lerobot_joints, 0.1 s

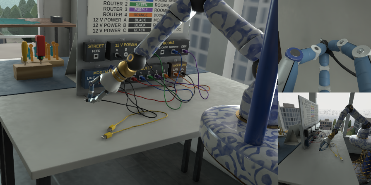R joints -18 51 25 101 16 -13 141, 558 415 867, 47 53 -70, -46 -53 -71, 7, tips 0 -5 145, 14 7 146, -12 6 146. Torso joints 540. Base. Camera -618 801 1315, 84 -43 -32, -43 -90 7
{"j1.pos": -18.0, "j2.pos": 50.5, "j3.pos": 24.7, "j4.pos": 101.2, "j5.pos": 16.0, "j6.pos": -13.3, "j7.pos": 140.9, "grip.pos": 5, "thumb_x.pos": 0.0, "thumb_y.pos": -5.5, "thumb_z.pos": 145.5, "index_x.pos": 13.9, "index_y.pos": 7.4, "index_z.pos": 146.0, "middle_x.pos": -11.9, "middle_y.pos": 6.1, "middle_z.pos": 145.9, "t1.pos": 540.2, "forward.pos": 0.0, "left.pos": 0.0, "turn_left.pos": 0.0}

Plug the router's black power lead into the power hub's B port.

{"j1.pos": -16.1, "j2.pos": 48.1, "j3.pos": 25.5, "j4.pos": 102.9, "j5.pos": 15.9, "j6.pos": -12.0, "j7.pos": 140.8, "grip.pos": 0, "thumb_x.pos": 0.0, "thumb_y.pos": 0.7, "thumb_z.pos": 141.4, "index_x.pos": 2.7, "index_y.pos": 1.2, "index_z.pos": 140.3, "middle_x.pos": -0.8, "middle_y.pos": 0.3, "middle_z.pos": 139.5, "t1.pos": 540.2, "forward.pos": 0.1, "left.pos": 0.0, "turn_left.pos": 0.0}
